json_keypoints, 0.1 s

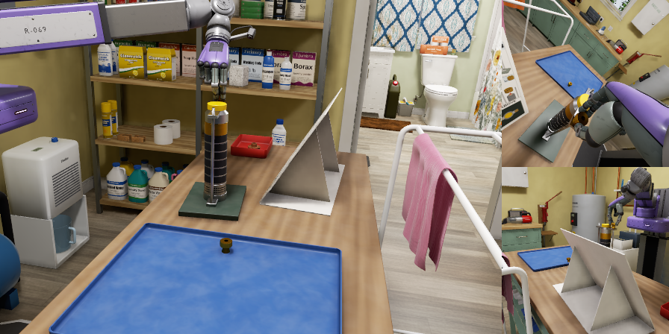R 620 266 285, 1 0 -100, 14 -99 0, 19, tips 16 30 122, 24 64 123, 6 64 123, -8 29 65, -17 31 56. Base. Camera 908 -838 503, -17 92 -34, 98 19 5
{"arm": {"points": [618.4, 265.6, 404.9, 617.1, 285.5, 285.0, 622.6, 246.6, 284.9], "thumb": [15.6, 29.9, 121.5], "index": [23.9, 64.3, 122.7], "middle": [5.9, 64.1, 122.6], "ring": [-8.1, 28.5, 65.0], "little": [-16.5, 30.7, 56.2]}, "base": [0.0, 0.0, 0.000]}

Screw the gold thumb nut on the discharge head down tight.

{"arm": {"points": [619.3, 265.2, 404.9, 618.3, 277.6, 284.9, 620.6, 253.3, 284.8], "thumb": [16.7, 43.3, 117.1], "index": [22.6, 56.7, 120.9], "middle": [5.7, 57.5, 120.3], "ring": [-8.3, 28.6, 63.3], "little": [-16.6, 31.0, 57.7]}}
